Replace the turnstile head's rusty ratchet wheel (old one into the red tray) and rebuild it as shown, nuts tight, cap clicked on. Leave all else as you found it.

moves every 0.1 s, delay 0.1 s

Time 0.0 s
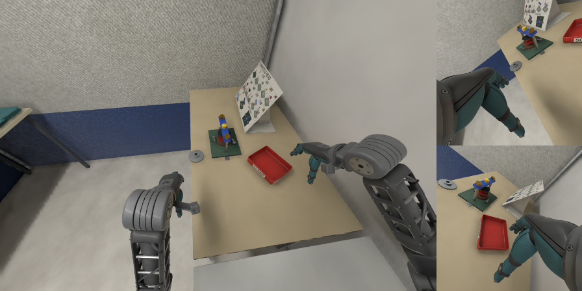C550 R576611321500600500486500599096t515488623i521606624m504606625r487607622e628614241 L467622299499600500514500401096t515512623i521394624m504394625r487393622e456646224 E492549

hold
R500499500 L500499500
R500495500e500495500 L500495500e500495500
R500490500e500490500 L500490500e500490500
R500484500e500484499 L500484500e500484499
R500480500e500480500 L500480500e500480500
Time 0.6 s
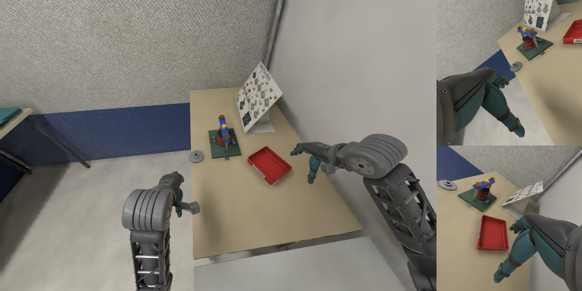C550 R576610321500600500486500599096t515488623i521606624m504606625r487607622e628613241 L467621299499600500514500401096t515512623i521394624m504394625r487393622e456645224 E492549

R500475500e500477501 L500475500e500476502
R500472500e500475503 L500472501e501475505
R500474500e500476502 L500474501e501476503
R500476500e500476501 L500476500e501477502
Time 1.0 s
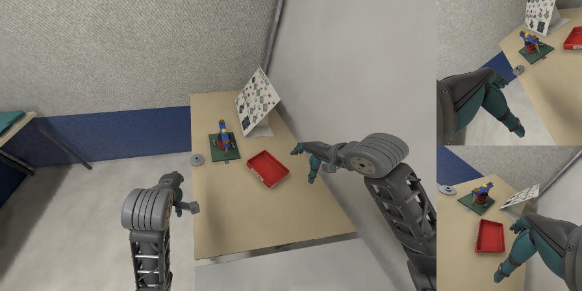C549 R575609322500600500486500599096t515488623i521606624m504606625r487607622e628613242 L466620300499600500514500401096t515512623i521394624m504394625r487393622e455645226 E492549

R500479500e500478500 L500479499e500478499
R500478500e500478500 L500478499e500478500
R500479501e500479499 L500479500e499478499
R500478500e500478500 L500478500e500478500
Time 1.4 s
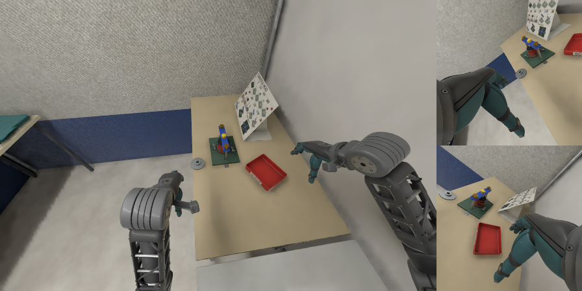C550 R578611319500600500487500599096t515488623i521606624m504606625r487607622e630615239 L469622297499600500513500401096t515512623i521394624m504394625r487393622e458647224 E492549

R500479500e500478500 L500479500e500478499
R500477500e500478500 L500478500e500478500
R500478500e500478500 L500478500e500478499
R500477500e500478500 L500477500e500477500
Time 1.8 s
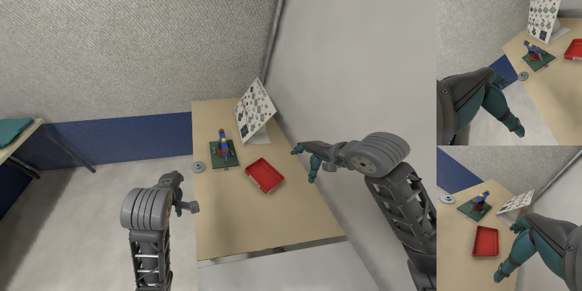C549 R577607323500600500486500599096t515488623i521606624m504606625r487607622e630611244 L468618300499600500515500401096t515512623i521394624m504394625r487393622e458643226 E492549

R500477500e500477500 L500477500e500477500
R500476500e500476500 L500476500e500477501
R500477500e500477500 L500477500e500477500
R500478500e500477500 L500478500e500477500
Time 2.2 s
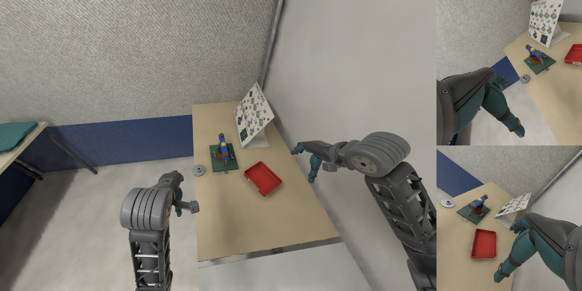C549 R577611320500600500487500599096t515488623i521606624m504606625r487607622e629614241 L468622298499600500514500401096t515512623i521394624m504394625r487393622e457646225 E492549

R500478500e500478499 L500479500e500478499
R500478500e500478500 L500479500e500478499
R500478500e500478500 L500478500e500478499
R500477500e500477500 L500477500e500477500
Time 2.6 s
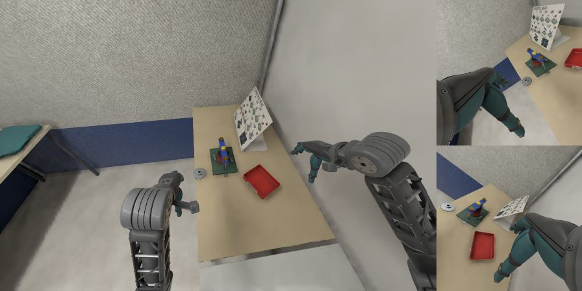C549 R574607323500600500486500599096t515488623i521606624m504606625r487607622e627611243 L465618300499600500514500401096t515512623i521394624m504394625r487393622e454643227 E492549

R500478500e500477499 L500477500e500477500
R500479500e500478499 L500479500e499478498
R500483500e500480497 L500483500e499480495
R500488500e500485497 L500488500e499485495
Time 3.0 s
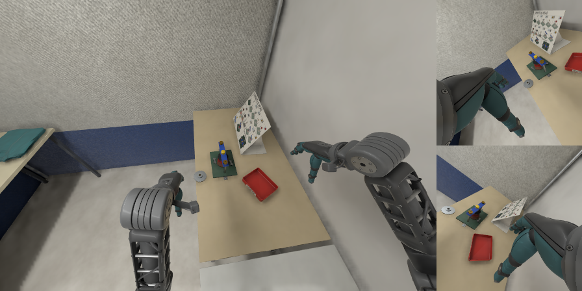C549 R574612325500600500486500599096t515488623i521606624m504606625r487607622e627615245 L465623302499600500515500401096t515512623i521394624m504394625r487393622e454647228 E492549

R500494500e500491498 L500493500e499492498
R500498500
hold
hold
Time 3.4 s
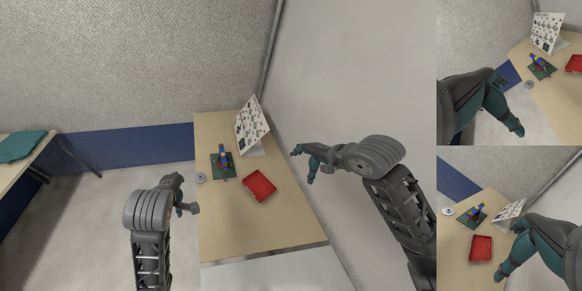C549 R575611323500600500486500599096t515488623i521606624m504606625r487607622e628614242 L466622300499600500514500401096t515512623i521394624m504394625r487393622e455646225 E492549

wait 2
B501500500
B508500500
B521500500
B537500499
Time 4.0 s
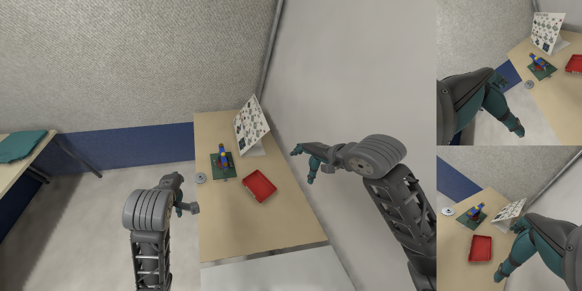C549 R575611323500600500486500599096t515488623i521606624m504606625r487607622e627614243 L466622300499600500514500401096t515512623i521394624m504394625r487393622e454646226 E492549

B551500499
B560500499
B563500499
B561500499
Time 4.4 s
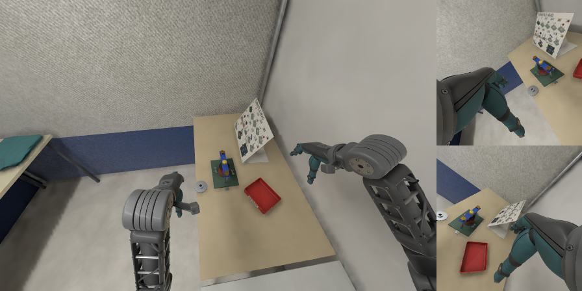C549 R575612324500600500487500599096t515488623i521606624m504606625r487607622e627615243 L466623302499600500514500401096t515512623i521394624m504394625r487393622e454647227 E492549

B555500499
B544500499
B529500499
hold
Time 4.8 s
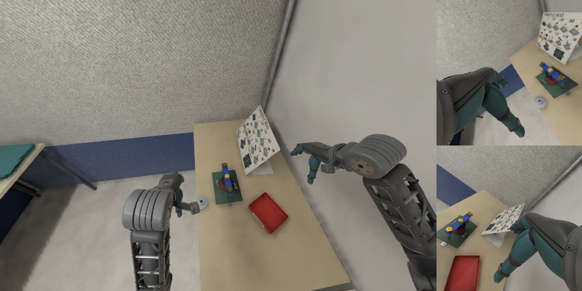C549 R573612322500600500487500599096t515488623i521606624m504606625r487607622e625615241 L464623301499600500513500401096t515512623i521394624m504394625r487393622e452647226 E492549

hold
hold
hold
hold
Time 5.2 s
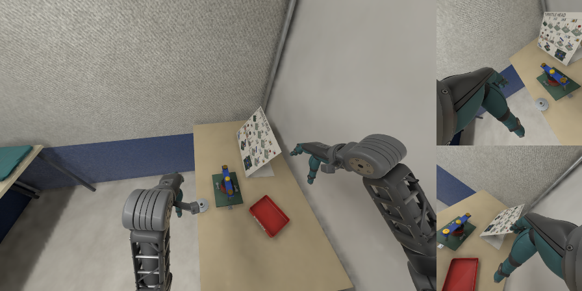C549 R576613322500600500485500599096t515488623i521606624m504606625r487607622e629615243 L467624298499600500516500401096t515512623i521394624m504394625r487393622e457647223 E492549

hold
hold
E500508
E499528
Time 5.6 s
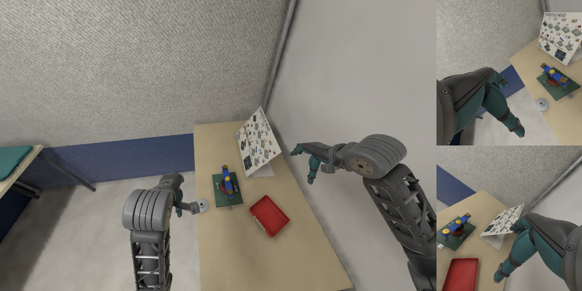C549 R576612323500600500485500599096t515488623i521606624m504606625r487607622e629615243 L467623299499600500516500401096t515512623i521394624m504394625r487393622e457647223 E492549

E498550
E498560
E498547
hold
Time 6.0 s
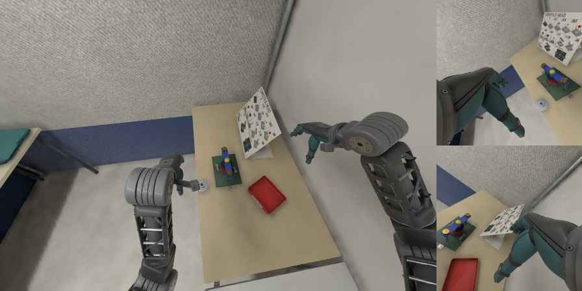C556 R571608324500600500488500599096t515488623i521606624m504606625r487607622e623611243 L462619303499600500513500401096t515512623i521394624m504394625r487393622e450643228 E492557

hold
hold
hold
hold
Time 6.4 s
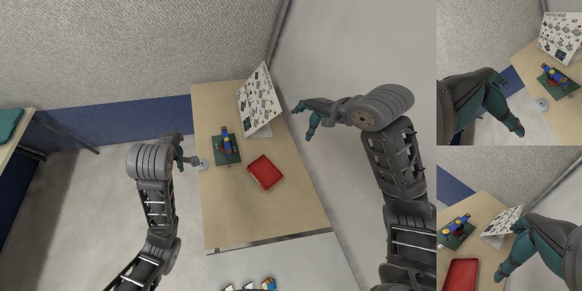C563 R575608329500600500485500599096t515488623i521606624m504606625r487607622e629611249 L467619304499600500516500401096t515512623i521394624m504394625r487393622e456643229 E491563

hold
L494500499e492501501
L486500498
L477500497
L474500496e494502496
L476500496e497502496
